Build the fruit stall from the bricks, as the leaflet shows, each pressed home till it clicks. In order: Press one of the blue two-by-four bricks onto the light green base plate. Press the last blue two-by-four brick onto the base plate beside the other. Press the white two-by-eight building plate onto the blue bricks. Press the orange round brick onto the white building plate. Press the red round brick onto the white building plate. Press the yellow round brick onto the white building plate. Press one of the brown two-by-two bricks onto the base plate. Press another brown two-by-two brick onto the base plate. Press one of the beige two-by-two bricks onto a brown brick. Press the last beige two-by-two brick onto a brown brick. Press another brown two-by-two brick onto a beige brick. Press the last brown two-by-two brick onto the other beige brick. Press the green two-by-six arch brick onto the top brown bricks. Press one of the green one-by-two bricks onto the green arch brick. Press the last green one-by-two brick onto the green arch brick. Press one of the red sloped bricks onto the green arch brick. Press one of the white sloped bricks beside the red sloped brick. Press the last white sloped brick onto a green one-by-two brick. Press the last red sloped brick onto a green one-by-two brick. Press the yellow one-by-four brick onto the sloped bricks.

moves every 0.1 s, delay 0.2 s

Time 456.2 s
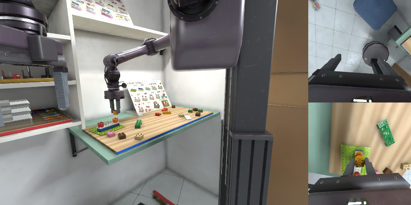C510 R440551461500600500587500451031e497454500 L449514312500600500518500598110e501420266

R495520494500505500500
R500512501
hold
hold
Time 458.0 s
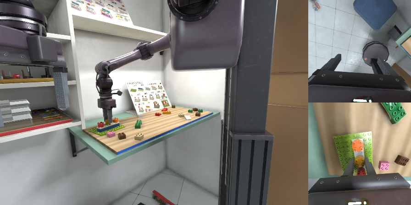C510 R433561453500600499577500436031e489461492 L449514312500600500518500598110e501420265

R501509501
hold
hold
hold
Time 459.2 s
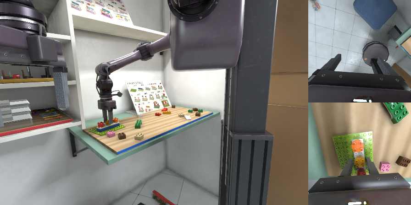C510 R433563453500600500577500436041e489462491 L449514312500600500518500598110e501420265

R502487500
R503478499500498500505
R508478492500491500500e499487501
R514483484500482500500e497488499
R521493477500474500500e496492497
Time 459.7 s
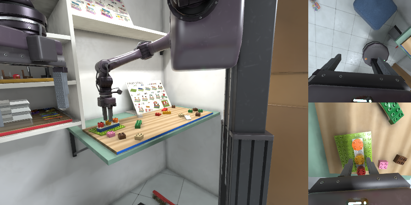C510 R433558453500600500578500437041e489460492 L449514312500600500518500598110e501420265

R525501472500469500500e495498495
R525505471500468500500
R525506471500468500500
R525506471500468500500
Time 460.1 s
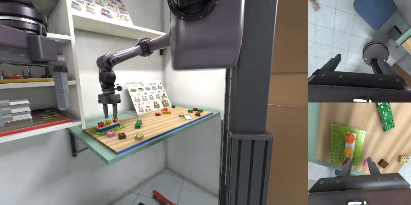C510 R441554443500600500595500470046e489456492 L449514312500600500518500598110e501420265

R525507471500468500500
R524509473500470499500
R521511477500474500500
R514513484500482500500
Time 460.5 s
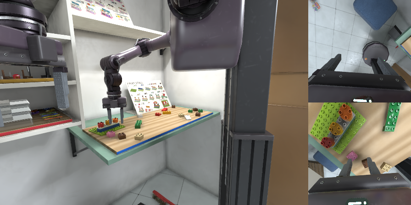C510 R452557429500600500598500519046e485457488 L449514312500600500518500598110e501420266

R509514491500489500500
R505509497e497503494
Re498497497
hold
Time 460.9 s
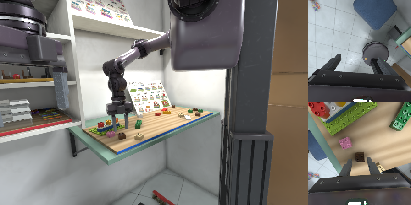C510 R459563421500600500588500548046e482460482 L449514312500600500518500598110e501420266

R501499501500500500500
R501501500
R500508501
R500514502
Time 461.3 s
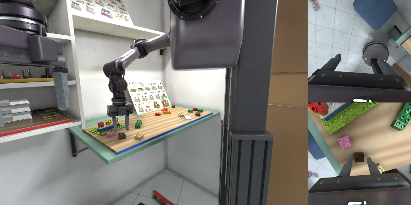C510 R459563421500600500588500548046e481459482 L449514312500600500518500598110e501420266

R500515502
R501513501
hold
R502501501
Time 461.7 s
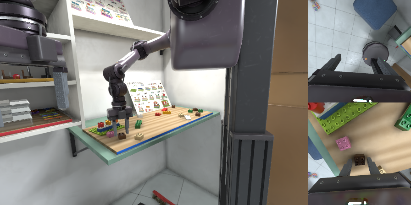C510 R458569422500600500588500548046e481463481 L449514312500600500518500598110e501420266

R501500501500501501460
R501500501500501500460
R501499501500500500460
hold
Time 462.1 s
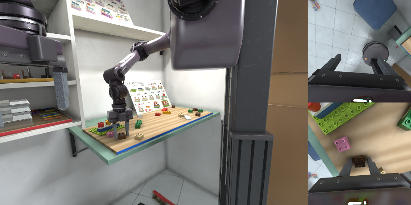C510 R458570422500600500588500547046e481463481 L449514312500600500518500598110e501420265

hold
R501500500500500500461
hold
hold
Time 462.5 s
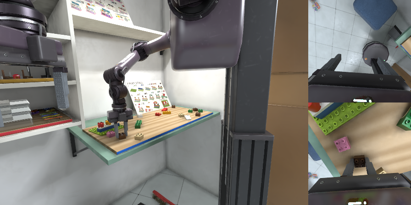C510 R458570422500600500588500547031e481463481 L449514312500600500518500598110e501420266

hold
hold
R501501501
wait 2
R501489501
R498477503500499500500
R487469510499496500500
R475469519500493500500
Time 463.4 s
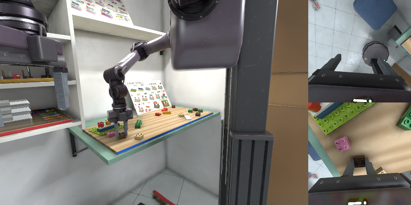C510 R458569422500600500588500548031e481462481 L449514312500600500518500598110e501420266

R465477526500490500500
R458486530500488500500
R456491531500487500500e495488495
R456494531500487501500e494490492
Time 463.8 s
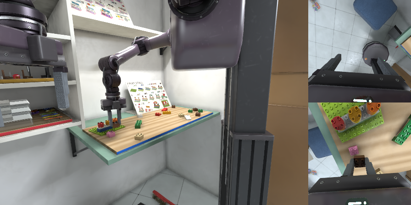C510 R445556431500600500581500558031e483453485 L449514312500600500518500598110e501420266

R456497532500487501500e492494488
R458503531500488501500
R467514524500490501500
R478524517501493500500
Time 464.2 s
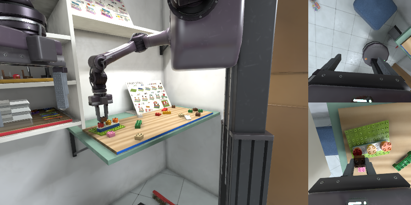C510 R428554443500600500570500572031e481450482 L449514312500600500518500598110e501420265

R490525509
R498521503500499501500
R502512501
hold
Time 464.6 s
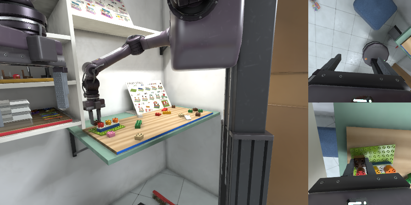C510 R416563451501600500562499579031e477455475 L449514312500600500518500598110e501420265

hold
hold
R501502500
R501504500
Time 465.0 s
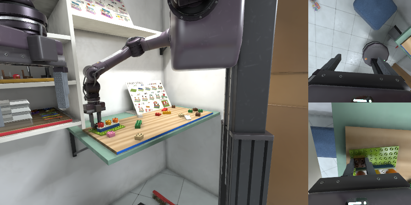C510 R416566451500600500561500579031e477457474 L449514312500600500518500598110e501420265

R501505500
R501504501
R502506501
R502510501
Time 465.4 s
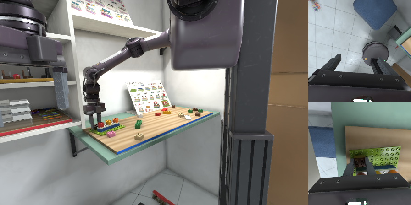C510 R416568451500600500561500579031e476458473 L449514312500600500518500598110e501420265

R502511501
hold
hold
hold
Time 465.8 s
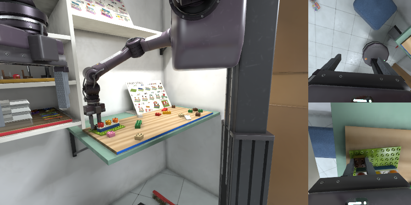C510 R416568451500600501562500579031e476459472 L450514312500600500518500598110e501420266

R502506501
R503501502
hold
R503501502
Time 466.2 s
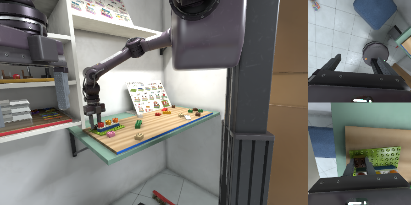C510 R416568451500600501561500579031e476459472 L449514312500600500518500598110e501420266

R504501503
R504502503
R502505501
R502509500
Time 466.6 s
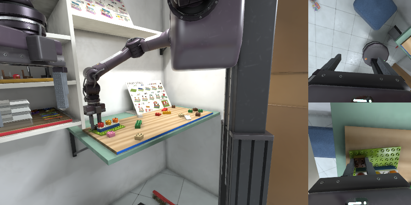C510 R416568451500600500561500579031e477459474 L449514312500600500518500598110e501420265

R502509500
hold
hold
R502503501
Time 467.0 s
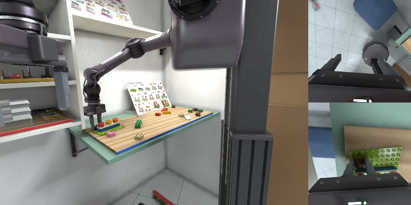C510 R416569451500600500562500579031e476460473 L449514312500600500518500598110e501420266

R502500501500500500510
hold
hold
hold
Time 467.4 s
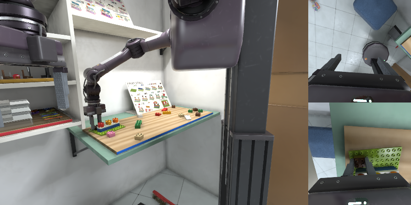C510 R416569451500600500562500579031e476459473 L449514312500600500518500598110e501420266

hold
R501499500
R501497500
R502487500
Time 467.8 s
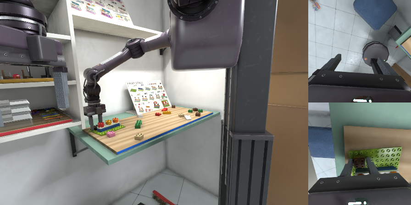C510 R417569451500600500562500579041e476459473 L449514312500600500518500598110e501420265

R503476501500500500505
R506465505
R513462509
R528472519500499500500e519478530
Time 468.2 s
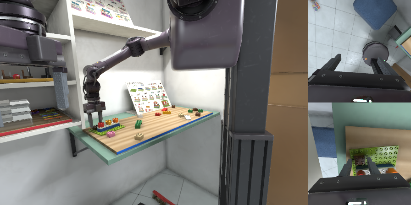C510 R417564451500600500561500579046e477456476 L449514312500600500518500598110e501420265

R543486528500498499500e528485539
R551496532500498499500e533491539
R552501531499498500500
R553503530499498500500
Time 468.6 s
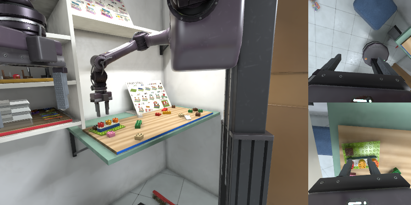C510 R428552459500600501560500580046e486447490 L449514312500600500518500598110e501421265

R553503528500498500500
R554503528500498499500e549507529
R554502527500498499500e554509526
R555503526500498500500e557512521
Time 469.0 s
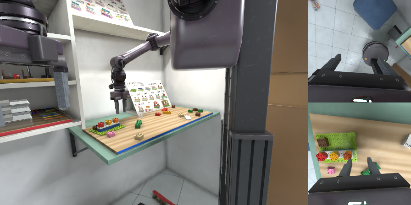C510 R454553473499600500557500582046e512446509 L449514313500600500518500598110e501420265

R555503525500498500500e560510515
R556503524500498499500e562508509
R555502523501498499500
R556502522501498500500
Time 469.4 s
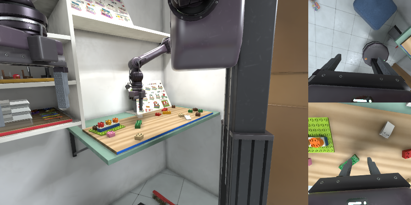C510 R479554485499600500555501584046e540451516 L449514313500600500518500598110e501420266

R556503520500498500500
R556503519e566505482
R554502518500498500500e563504475
R553502516e558501470
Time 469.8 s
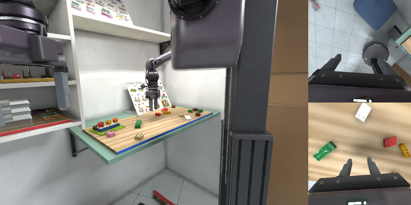C510 R504555494500600500552500585046e571454511 L449514313500600500518500598110e501420266

R552502514500498499500e549496469
R552502513500498499500e545492467
R552503513500498500500e540489464
R554503512e531479467
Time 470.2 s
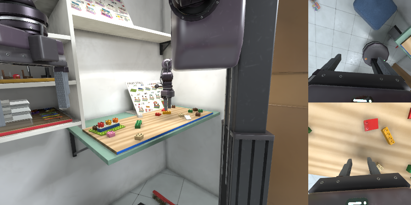C510 R524556500500600500550500587046e590453501 L449514313500600500518500598110e501420266

R554502511500498500500e519463475
R555502511e506454484
R556503510501498500500e495452491
R554504509500498500500e489458497
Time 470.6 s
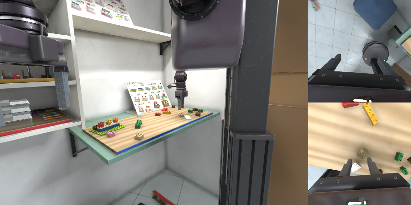C510 R548557505500600500547500588046e604443486 L449514313500600500518500598110e500419266

R549506508500498500500e485469504
R536511505e485484511
R521514502e488497513
R509509501e493501509
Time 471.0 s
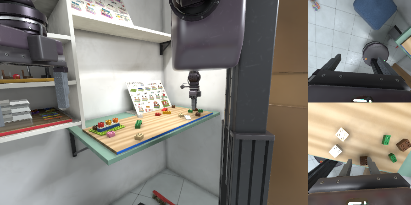C510 R571559510500600500545500589046e600425485 L449514312500600500518500598110e501420266

R503503500
hold
hold
hold
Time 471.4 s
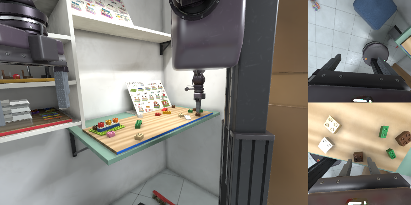C510 R577563510500600500545500590046e596424489 L449514313500600500518500598110e500419266

hold
R500500499
hold
hold
hold
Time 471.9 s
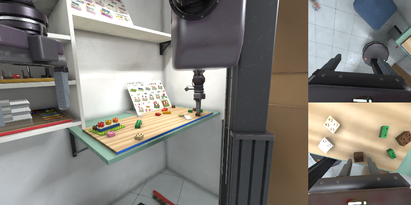C510 R577563510500600500545500590046e596424489 L449514313500600500518500598110e500419266

R499508499
R499516499
R499516500
R500512500
